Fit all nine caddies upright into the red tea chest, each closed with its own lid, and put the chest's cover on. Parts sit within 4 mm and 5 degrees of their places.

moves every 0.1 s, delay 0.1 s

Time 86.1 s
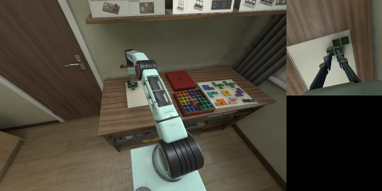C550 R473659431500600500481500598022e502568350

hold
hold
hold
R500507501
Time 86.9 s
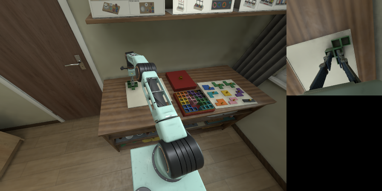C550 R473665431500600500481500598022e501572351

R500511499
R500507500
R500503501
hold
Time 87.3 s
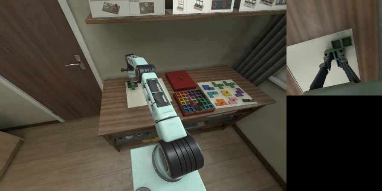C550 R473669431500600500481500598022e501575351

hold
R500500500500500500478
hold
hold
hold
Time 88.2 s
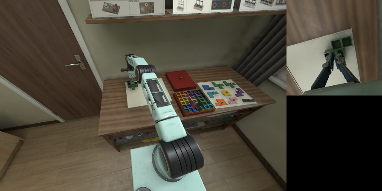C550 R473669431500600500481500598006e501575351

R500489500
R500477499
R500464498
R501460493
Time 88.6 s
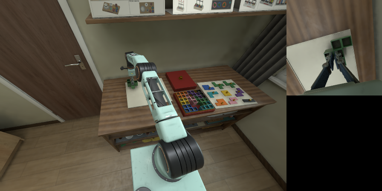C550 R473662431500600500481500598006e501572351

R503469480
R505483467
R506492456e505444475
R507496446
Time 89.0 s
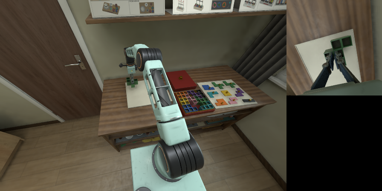C550 R475651421499600501481499598006e504552345

R508499439
R510501437
R510501436
R509501436
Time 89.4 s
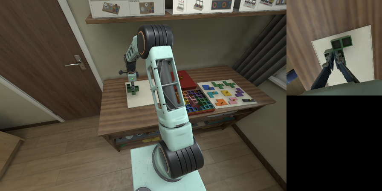C550 R478651395499600501482499598006e507530331

R509500437
R509501438498501499500
R509501437
R509501438
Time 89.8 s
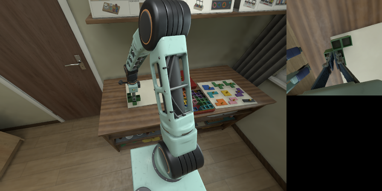C550 R482651368500600501482499598006e509516317

R509501441499500500500
R507503448
R505505460
R503507475
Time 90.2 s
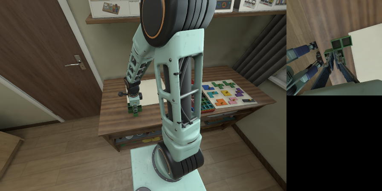C549 R485652343500600501483499598006e511508304

R502507487
hold
hold
R500500500
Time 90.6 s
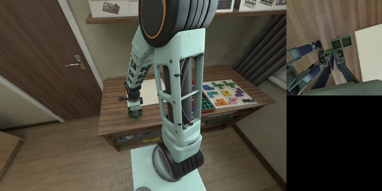C550 R486654338500600500483500598006e510507302

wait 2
B500498500
B500495500
B500493500
B500490500
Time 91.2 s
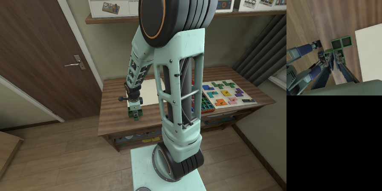C550 R486654338500600500483500598006e511507302

B500488500
B500485500
B500483500
B500481500
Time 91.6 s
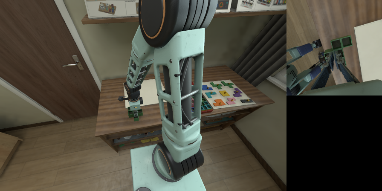C550 R486654338500600500483500598006e511507302

B500479500
B501476500
B501474500
B500472500
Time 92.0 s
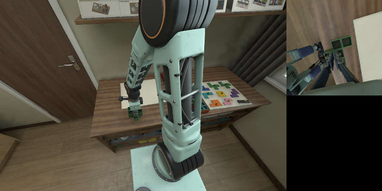C549 R486654338500600500483500598006e511507302

B500470500
B500469500
B500468500
B500466500
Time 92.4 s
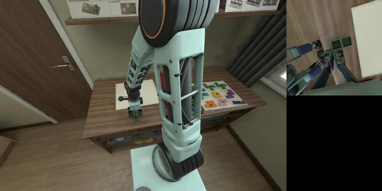C550 R486654338500600500483500598006e510507302

B501464500
B501464500
B500462500
B500462500
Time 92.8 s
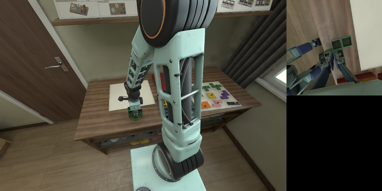C550 R486654338500600500483500598006e511507302

B500461500
B501461500
B501460500
B500460500
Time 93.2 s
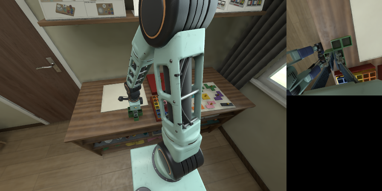C549 R486654338500600500483500598006e511507302

B500461500
B500461500
B501461500
B501462500
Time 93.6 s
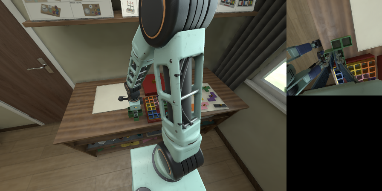C550 R486654338500600500483500598006e510507302

B500462500
B500463500
B500465500
B500466500
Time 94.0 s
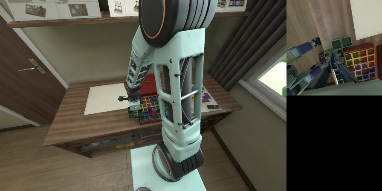C549 R486654338500600500483500598006e510507302

B500467500
B501468501
B501469501
B500472500
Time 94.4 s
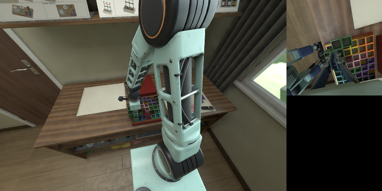C549 R486654338500600500483500598006e510507302

B500474499
B500476500
B500477500
B500480500
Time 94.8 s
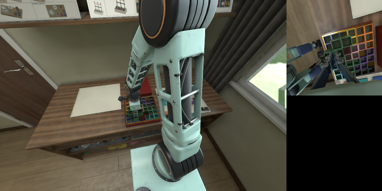C550 R486654338500600500483500598006e510507302

B500483500
B500485500
B500487500
B501489500
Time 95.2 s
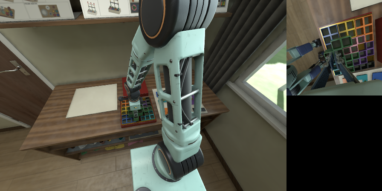C550 R486654338500600500483500598006e510507302

B501492500
B500495500
hold
hold
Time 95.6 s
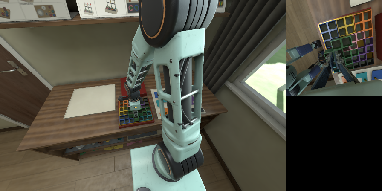C550 R486654338500600500483500598006e510507302

hold
hold
hold
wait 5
R499503502
